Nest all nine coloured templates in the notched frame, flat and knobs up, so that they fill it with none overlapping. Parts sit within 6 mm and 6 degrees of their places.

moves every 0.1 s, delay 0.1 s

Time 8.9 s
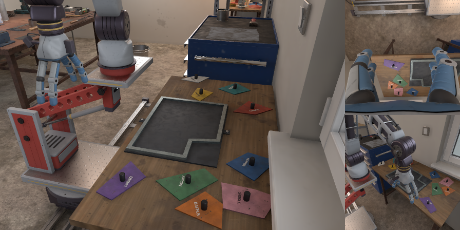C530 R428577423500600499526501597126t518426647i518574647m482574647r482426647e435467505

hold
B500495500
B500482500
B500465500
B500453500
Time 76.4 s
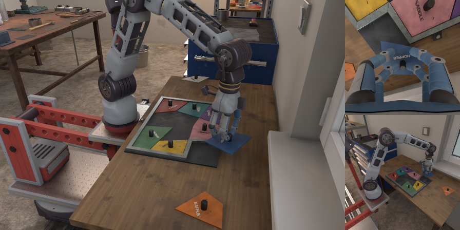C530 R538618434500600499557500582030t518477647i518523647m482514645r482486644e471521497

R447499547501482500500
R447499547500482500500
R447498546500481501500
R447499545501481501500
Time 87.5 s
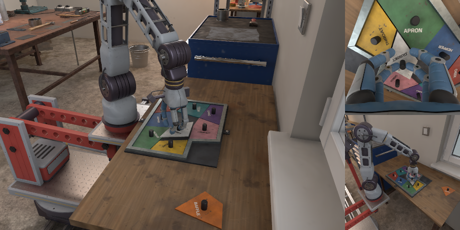C530 R504625449500600501457499590030t518477647i518523646m482514645r482486645e452515512

hold
hold
R500501499
R500502499
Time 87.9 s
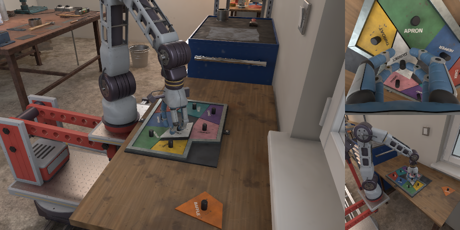C530 R504625449500600500457500590030t518477647i518523646m482514645r482486645e452515512

R500506499500499500500
R500508500
R500508500
R500505500
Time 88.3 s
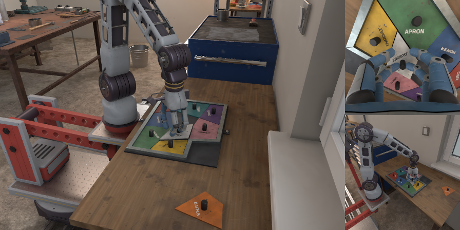C530 R504627449500600500456500590030t518477647i518523646m482514645r482486645e453515511

R501503500
hold
hold
R500500501
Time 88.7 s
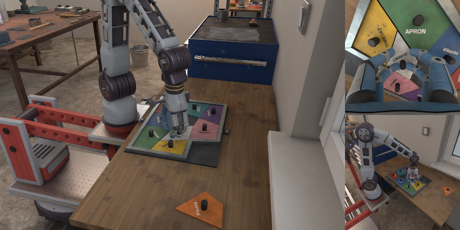C530 R504628449500600500456500590030t518477647i518523646m482514645r482486645e454515511

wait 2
Rm500496499r500504499
Rm500499500r500501500
Rm500501500r500499500
R500500500t500499500i500501500
R500499500t500498500i500502500m500501500r500499500
R500497500t500498500i500502500m500501500r500499500
R500492500t500496500i500504500m500503500r500497500
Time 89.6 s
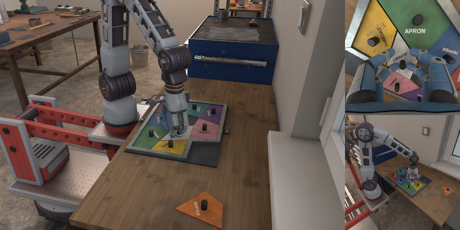C530 R504628449500600500456500590032t518476647i518524647m482516645r482484645e453515511

R501486498t500495500i500505500m500508501r500492501
R502481490500501500500t500497500i500503500m500510501r500490501
R503480479500503500500i500501500m500508501r500491501
R506487463500504500500m500505501
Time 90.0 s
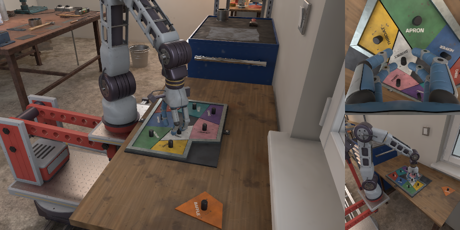C530 R505622447500600500457500590041t518472647i518528647m482524646r482476646e453515511

R509494449500505500500
R511500440500506500500m500502500
R511500436500507500500
R511501435499508500500
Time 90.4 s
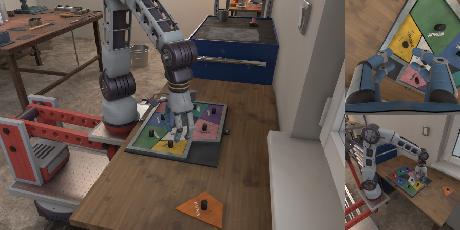C530 R508619425500600501464500593041t518472647i518528647m482527647r482473646e462520494

R510501435499507500500
R511501435499507500500
R511501435499507500500
R511502438499506500500
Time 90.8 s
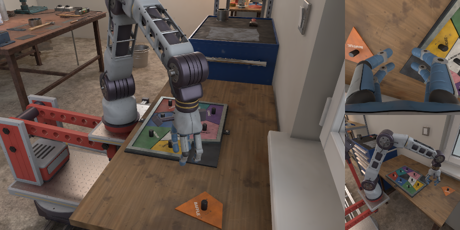C530 R513619398500600501474500597041t518472647i518528647m482528646r482473646e470531474

R509503443500505500500
R508505452500504500500
R507506461
R505506472499501500500
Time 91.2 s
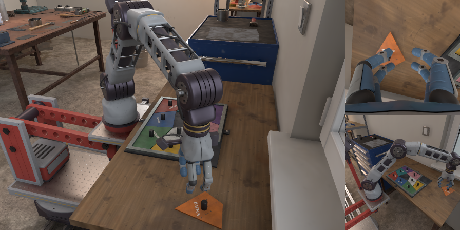C530 R517620376500600501481499598041t518472647i518528647m482528646r482473646e476545457

R503505482
R502503491
hold
R500500500
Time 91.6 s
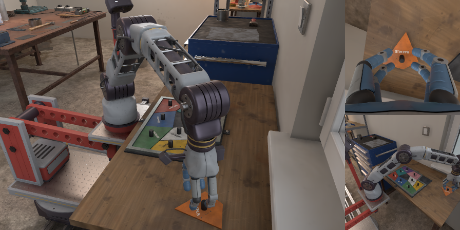C530 R518622369500600501481499598041t518472647i518528647m482528646r482473646e477550453

hold
R500501500t500502500i500498500m500499500r500501500
R500508500t500505500i500495500m500496500r500504500
R499515500t500505500i500495500
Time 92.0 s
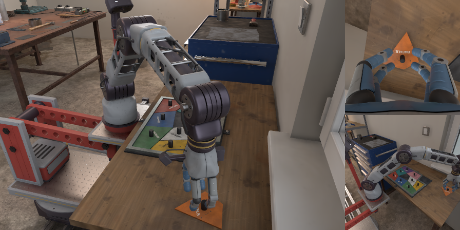C530 R518623369500600500481500598039t518473647i518527647m482528646r482473646e477550453

R499517500t500504500i500496500m500496500r500504500
R500514500t500503499i500496499m500497499r500503499
R500509500t500507498i500490497m500490498r500510498
Rt500501500i500499500m500499500r500501500
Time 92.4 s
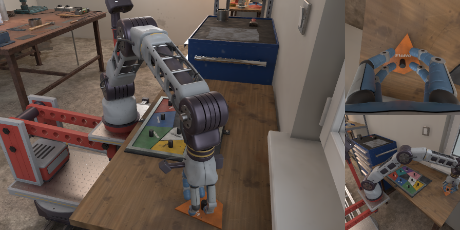C530 R518629369500600500481500598027t518478646i518522646m482523646r482478646e477550453

Rt500503499i500496499m500496499r500504499
Rt500497501i500504501m500503501r500496501
Rt500497501i500504501m500497501r500503501
Rt500496501m500494499r500506499
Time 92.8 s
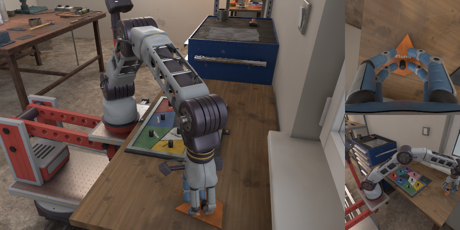C530 R518629369500600500481500598025t518479646i518520646m482520646r482481646e477550453

Rm500493498
Rm500492497r500508497
Rm500493498r500508497
Rm500493497
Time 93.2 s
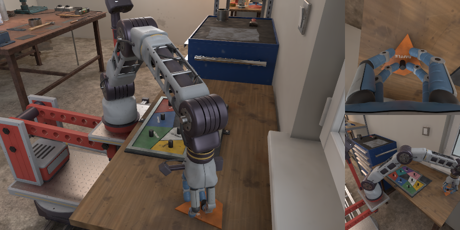C530 R518629369500600500481500598029t518477647i518522646m482514645r482486645e477550453

hold
hold
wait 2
R500493500
R500487501
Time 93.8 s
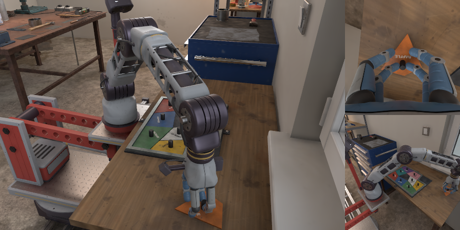C530 R518629369500600500481500598029t518477647i518522646m482514644r482486645e477550453

R500483503
R500485505
R500490504
R500497502
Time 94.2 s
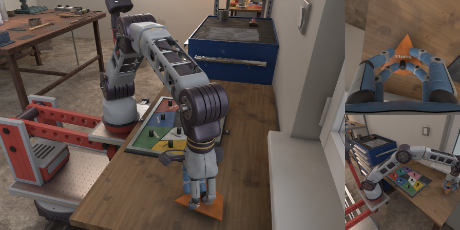C530 R518623371500600500481500598029t518477647i518522646m482514644r482486645e477548455

hold
hold
R500495505
R499490512499501499500
R498487522499503499500
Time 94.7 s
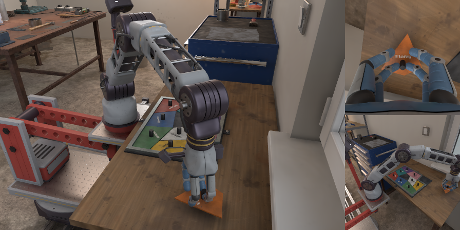C530 R518621373500600500482500598029t518477647i518522646m482514644r482486645e476546457

R497489531500506500500
R497492542500511500500
R496496552500516500500
R496498560501519500500
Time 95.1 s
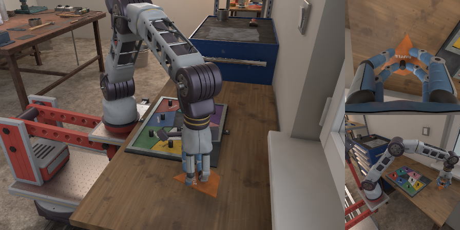C530 R516618389501600499497501600029t518477647i518522646m482514644r482486645e472533471

R495499564501521500500
R495498566501521500500
R496499566501521500500
R497499566501522501500
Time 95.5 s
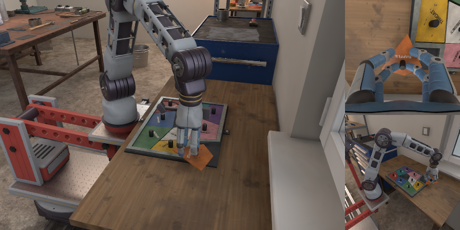C530 R514618417501600499527500596029t518477647i518522646m482514644r482486645e465522490

R496499566501522501500
R496499566500522500500
R497499566501521500500
R497499566501521500500
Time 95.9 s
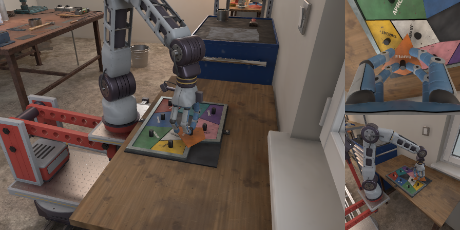C530 R513618444500600499555501583029t518477647i518522646m482514644r482486645e456516509

R497499565501521500500
R498499561501521500500
R499501554501519500500
R499507543501515500500
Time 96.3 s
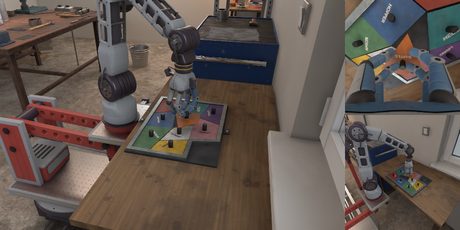C530 R512618469500600499577501564029t518477647i518522646m482514644r482486645e445514522

R499512532501510500500
R500515518501506500500
R500514507
R500509501
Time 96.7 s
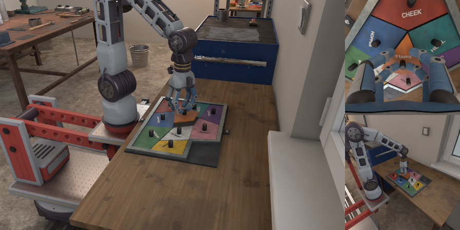C530 R511624478500600499583500555029t518477647i518522646m482514644r482486645e443514524

hold
hold
R500501500500501500500
R500503500
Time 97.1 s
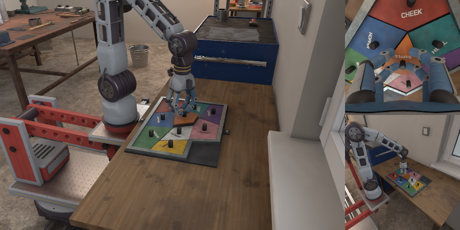C530 R511625479500600500584500555029t518477647i518522646m482514644r482486645e444514524

R500507500
R500509500
R500508500
R500505500
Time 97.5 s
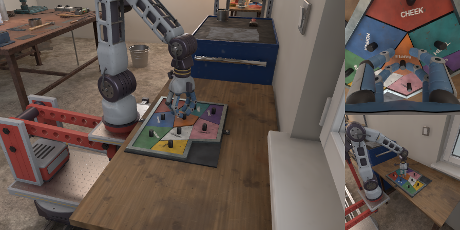C530 R511628479500600500584500555029t518477647i518522646m482514644r482486645e445514523

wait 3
Rm500497499r500504499
Rm500499500r500501500
Rt500499500m500501500r500499500
Ri500501500
R500499500t500498500i500502500m500501500r500499500
R500497500t500498500i500503500m500501500r500499500
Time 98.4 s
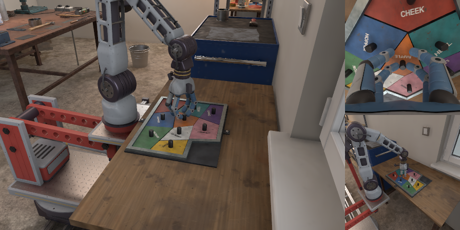C530 R511628479500600500584500555031t518476647i518523646m482516645r482485645e446514522

R500494500t500495500i500506500m500505500r500495500
R500489500t500496500i500504500m500509501r500490501
R501482500t500498500m500510501r500490501
R500475500m500507501r500492501
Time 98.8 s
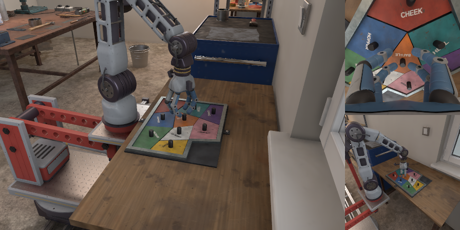C530 R511624479500600500584500555040t518471647i518528646m482523645r482477646e443514524

R500467500m500504501
R500460500m500502501
R501457500
R500458499m500501500
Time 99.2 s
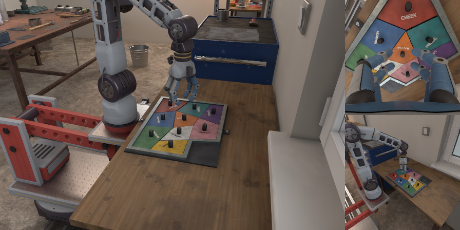C530 R511608479500600500584500555040t518471647i518528646m482527646r482473646e437514528

R500463499
R500470500
R501478500
R500485500
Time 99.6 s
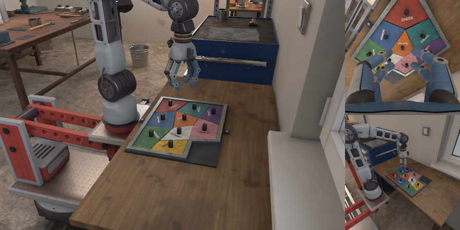C530 R511595479500600500584500555040t518471647i518528646m482528646r482473646e434514530

R500492500
hold
hold
hold
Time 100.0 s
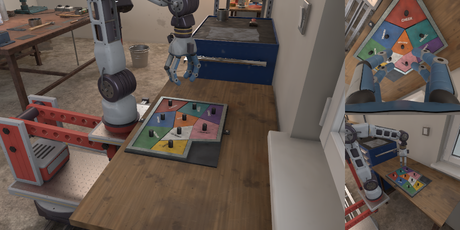C530 R511593479500600500584500555040t518471647i518528646m482528646r482473646e434514530

hold
hold
hold
hold
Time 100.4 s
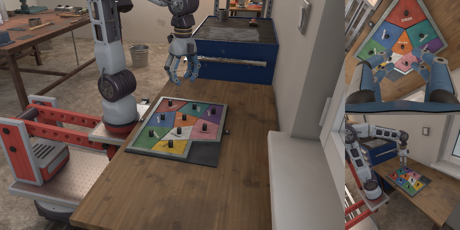C530 R511593479500600500584500555040t518471647i518528646m482528646r482473646e434514530

hold
hold
hold
hold
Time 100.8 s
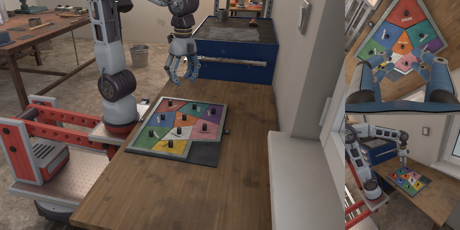C530 R511593479500600500584500555040t518471647i518528646m482528646r482473646e434514530

done
